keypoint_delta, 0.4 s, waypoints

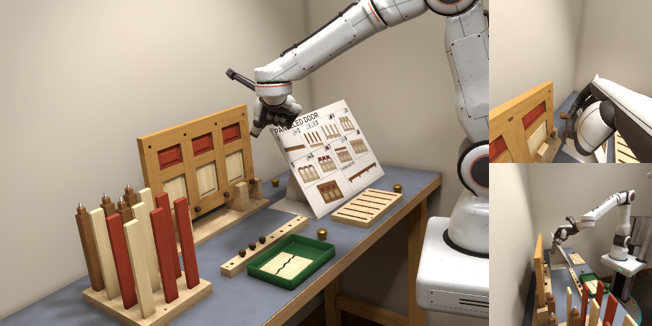R 8 342 1355, -37 83 43, 52 -20 83, 0, tips 25 51 154, 26 80 156, 9 64 89, -14 61 80, -31 60 72. Base. Camera 610, -3 30 95, 99 11 0

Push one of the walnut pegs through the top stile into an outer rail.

R502493549464466525472474519t501506497i501495497m500499501r500500500l501499501 B500501500
